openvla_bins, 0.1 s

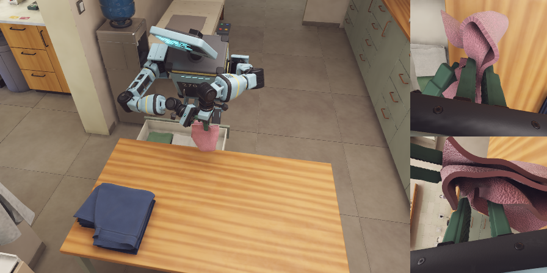R -11 -52 1525, 75 57 -34, -43 81 40, 23. L 8 -45 1470, 0 72 69, -33 65 -68, 9. Base. Camera 2033, 0 -72 -69

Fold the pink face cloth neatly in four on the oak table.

128 130 126 128 128 128 45 128 128 128 128 128 128 11 128 128 128
